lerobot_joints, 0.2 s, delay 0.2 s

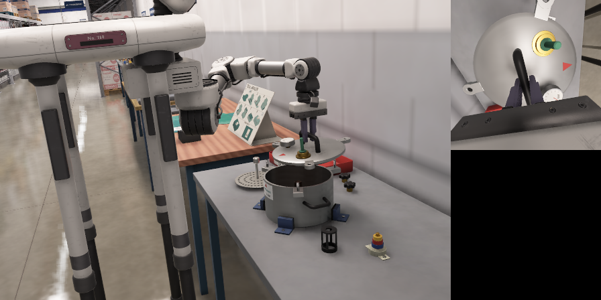R joints -64 104 77 130 71 91 -157, 591 -22 271, -1 0 -100, -100 1 1, 16. Torso joints 686. Base. Camera -26 -1242 660, 25 92 -29, 95 -29 -9
{"j1.pos": -64.1, "j2.pos": 103.8, "j3.pos": 77.5, "j4.pos": 130.0, "j5.pos": 71.2, "j6.pos": 90.6, "j7.pos": -157.0, "grip.pos": 14, "t1.pos": 686.4, "forward.pos": 0.0, "left.pos": 0.0, "turn_left.pos": 0.0}

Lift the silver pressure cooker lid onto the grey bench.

{"j1.pos": -48.7, "j2.pos": 106.3, "j3.pos": 81.5, "j4.pos": 115.1, "j5.pos": 71.6, "j6.pos": 90.5, "j7.pos": -157.1, "grip.pos": 0, "t1.pos": 687.0, "forward.pos": -0.1, "left.pos": 0.0, "turn_left.pos": 0.0}
